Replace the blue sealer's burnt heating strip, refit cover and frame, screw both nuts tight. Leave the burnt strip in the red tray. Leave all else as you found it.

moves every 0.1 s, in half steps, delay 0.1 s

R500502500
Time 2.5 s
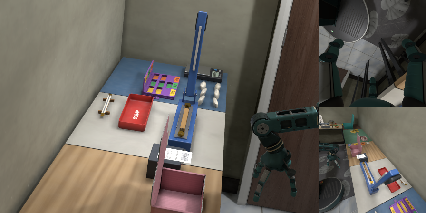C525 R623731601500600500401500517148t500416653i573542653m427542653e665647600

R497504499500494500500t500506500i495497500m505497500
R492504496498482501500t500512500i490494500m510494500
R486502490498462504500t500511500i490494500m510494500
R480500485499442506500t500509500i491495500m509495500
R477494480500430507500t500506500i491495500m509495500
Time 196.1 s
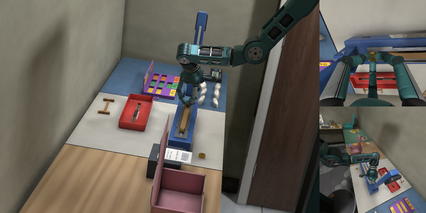C525 R556709718500600506437505423015t500485653i514508652m486508653e609639690

R502480500500392492500
R506502498500384492500i500500499
R504514498500382492500i500500499
R500518500500400494500
R498526502500482500500
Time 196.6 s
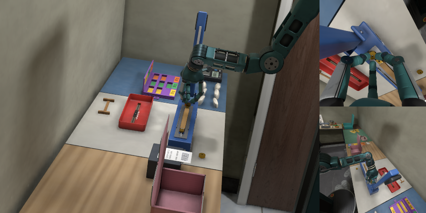C525 R557708717502600507533506406015t500485653i514508652m486508653e626646687

R498530500500568506500
R500520500500610508500
R502514500500620508500
R500510500500620506500i499500501
R500504502500602504500
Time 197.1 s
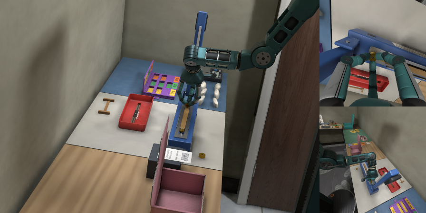C525 R556710717500600506448505415014t500485653i514508651m487507652e611640689

R500486500500522498500i499500502m498501501
R500470500500434494500
R502480500500394492500m499500500
R506500500500384492500
R504514498500384492500i500500499m501500500
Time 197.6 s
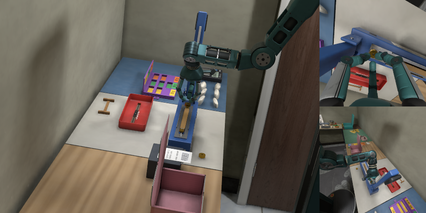C525 R556707717501600506495506400015t500485653i513508653m486508653e620644688

R500518500500400494500
R498526502500482500500
R500530500500568506500
R500520500502610508500
R500514500500620506500
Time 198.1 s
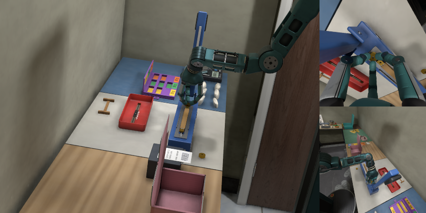C525 R556710717500600507490507401014t500485653i513508651m487507652e618644688

R500510500500620506500
R500504500500604504500i500500502
R498486500500520498500
R498470500500434494500m499501501
R504480500500394492500
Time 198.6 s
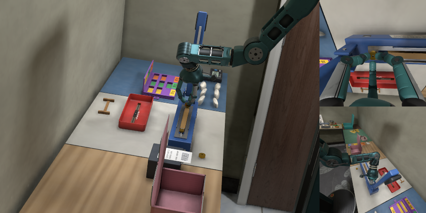C525 R556707718501600506453506412014t500485653i514508653m486508653e612641689

R506500498500384492500i500500499m500500499
R504514498500384492500m500500499
R500518500500400494500
R498526502500482500500
R500530500500570506500
